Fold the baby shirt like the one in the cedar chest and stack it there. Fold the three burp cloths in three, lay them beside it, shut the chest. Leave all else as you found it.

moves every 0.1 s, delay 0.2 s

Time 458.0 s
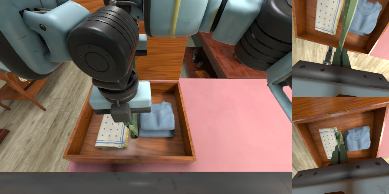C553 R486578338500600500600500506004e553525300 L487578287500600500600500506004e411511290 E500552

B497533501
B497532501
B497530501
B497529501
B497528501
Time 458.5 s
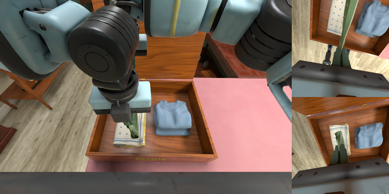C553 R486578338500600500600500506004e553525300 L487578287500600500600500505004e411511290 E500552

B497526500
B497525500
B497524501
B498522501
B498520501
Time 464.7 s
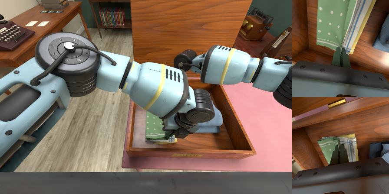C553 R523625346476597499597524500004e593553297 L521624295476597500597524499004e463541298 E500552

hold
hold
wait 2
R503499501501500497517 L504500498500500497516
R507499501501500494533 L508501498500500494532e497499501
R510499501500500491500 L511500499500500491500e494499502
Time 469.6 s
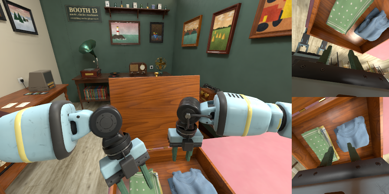C523 R537604337500600500600500500042e604542300 L492590301541588475580479556050e402544279 E490522

R526498490500506499500 L472479513490490491500
R527497490500506499500 L472479514490490491500
R527498489500506500500e522500483 L473480515491490490500
R527498489500506500500e522500482 L473480517491489490500
R527498489500505500500e521502481 L475480519491489490500
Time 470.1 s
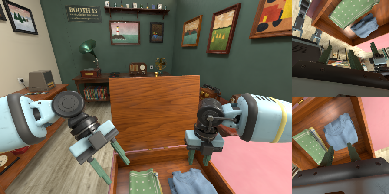C523 R551603331500600500599500490042e617543291 L477579308561574471562477575050e389549271 E490522

R527499489499505500500e521504481 L478482520490489490500
R528499489499506500500e520505479 L481482521490490490500
R528499489500506500500e520505478 L484482522490490490500
R528498489500506500500 L487482524491489490500e499509500
R528498488500505500500 L489483525491489490500e503515504
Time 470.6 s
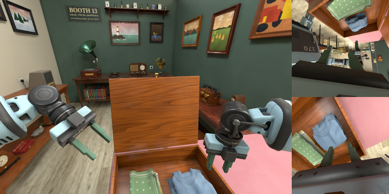C523 R566603325500600500598500479042e628546280 L465569319579555474542482589050e384552268 E490522

R527499488500505500500 L490484525491490490500e506520506
R527498489500506500500 L490482525491490490500e508518506
R528500488499506499500 L489486526491489490500e509518507
R527499489500505499500 L490485526491490490500e510514506
R527500488500505500500 L490486525491490491500e510510507
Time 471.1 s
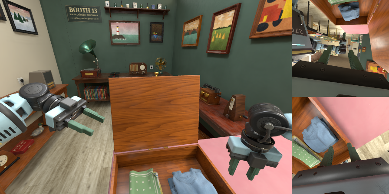C523 R581601319500600500595500469042e638549266 L459559333592535484520491598050e388560270 E490522

R527500488500505500500 L490486525491490491500e509508506
R526499489500505500500 L490486525492490491500e510507506
R526499489500505500500 L491488525492490491500e511507507
R525499489500505500500 L491488524492491491500e511505506
R525500489500505499500 L491490524492491492500
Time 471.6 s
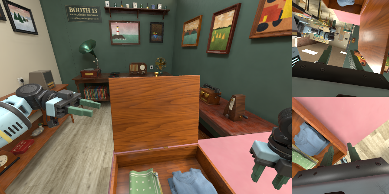C523 R595601312499600500592501460042e644554252 L454552346598517498501505600050e393564274 E490522

R524500490500504499500 L492489523493491492500
R524500489499504500500 L492490523493491492500
R523500490500504500500 L493492523493492492500e513500507
R520500491500504500500 L493492520494493493500e512500507
R512500494 L497496512496496496500
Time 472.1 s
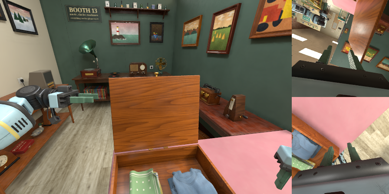C523 R608601306500600500588500453042e646559240 L449547359599503512487520597050e399564278 E490522

hold
R500500500
L499501500
E501502
E503518
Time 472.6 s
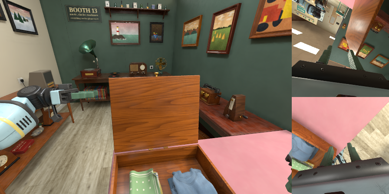C523 R612601305500600500587500451042e647560238 L448545362599500516485524596050e401564279 E490522

E507547
E511580
E515603
E515608
E513593
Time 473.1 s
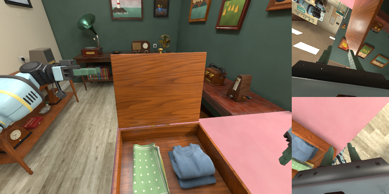C535 R614596302500600500586500448042e647555234 L452541364599500513488524596050e402559282 E492534

E509561
hold
hold
hold
hold
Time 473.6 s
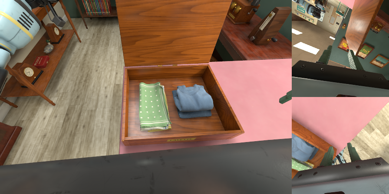C558 R618588299500600500583500444042e647547229 L460533369600500507493524597050e406551290 E495557

hold
hold
hold
hold
B501500500
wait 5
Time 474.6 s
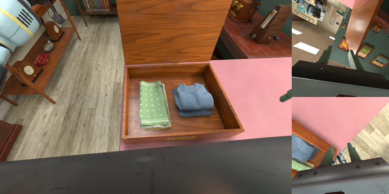C558 R618588299500600500583500444042e647547229 L460533369600500507493524597050e406551290 E495557

hold
hold
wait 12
L498500508500497501500
L497500515500493502500
L498501518499491502500
